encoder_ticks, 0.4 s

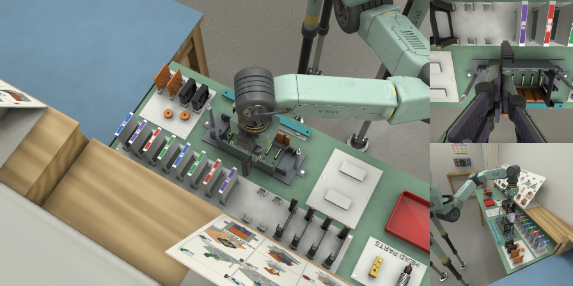R joints -41 112 70 100 65 104 122, 669 -109 189, 1 1 -100, -14 -99 -1, 1. Torso joints 594. Base. Camera 1029 35 1146, -33 -22 -92, -39 92 -9
1581,3318,2849,3185,2789,3233,3441,1,594,0,0,2048

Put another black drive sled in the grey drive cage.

1626,3335,2836,3291,2742,3190,3290,0,594,0,0,2048
